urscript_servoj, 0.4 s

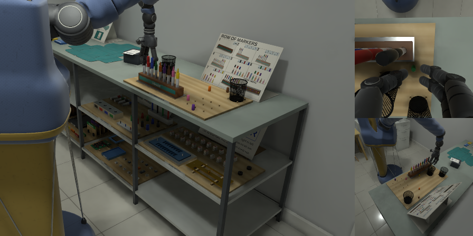R joints -33 125 14 115 -57 16 102, 622 -542 893, -1 0 -100, 85 53 -1, 26, tips 0 -25 177, 15 24 178, -15 24 178. Torso joints 611. Base. Camera -1261 -479 1462, 90 -11 -43, -11 -99 4
servoj([-0.5803, 2.1771, 0.2404, 2.0095, -0.9881, 0.2743, 1.7841])
rq_move(212)
set_thumb([0.000, -0.025, 0.177])
set_index([0.015, 0.024, 0.178])
set_middle([-0.015, 0.024, 0.178])
set_torso([0.611])
set_base([0.000, 0.000, 0.0000])

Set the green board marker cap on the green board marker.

servoj([-0.5979, 2.1712, 0.2436, 2.0088, -0.9812, 0.2617, 1.8187])
rq_move(211)
set_middle([-0.015, 0.024, 0.179])
set_base([0.000, 0.000, 0.0002])
